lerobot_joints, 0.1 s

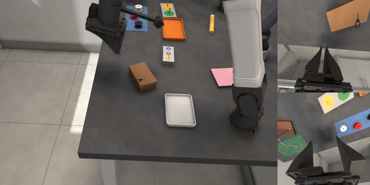R joints 0 23 77 79 90 4, 398 -293 121, 3 1 -100, 5 100 1, 75. L joints 19 24 85 59 94 20, 424 167 72, 21 -1 -98, -1 100 -1, 11. Camera 285 718 501, 9 -67 -73, -98 -17 4
{"right_j1.pos": 0.5, "right_j2.pos": 22.8, "right_j3.pos": 76.8, "right_j4.pos": 78.6, "right_j5.pos": 89.7, "right_j6.pos": 3.6, "right_grip.pos": 100, "left_j1.pos": 19.4, "left_j2.pos": 24.3, "left_j3.pos": 85.2, "left_j4.pos": 59.0, "left_j5.pos": 93.6, "left_j6.pos": 19.8, "left_grip.pos": 15}

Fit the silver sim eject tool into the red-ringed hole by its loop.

{"right_j1.pos": 0.5, "right_j2.pos": 22.8, "right_j3.pos": 76.8, "right_j4.pos": 78.6, "right_j5.pos": 89.7, "right_j6.pos": 3.6, "right_grip.pos": 100, "left_j1.pos": 23.4, "left_j2.pos": 18.3, "left_j3.pos": 92.0, "left_j4.pos": 56.8, "left_j5.pos": 94.4, "left_j6.pos": 21.1, "left_grip.pos": 1}
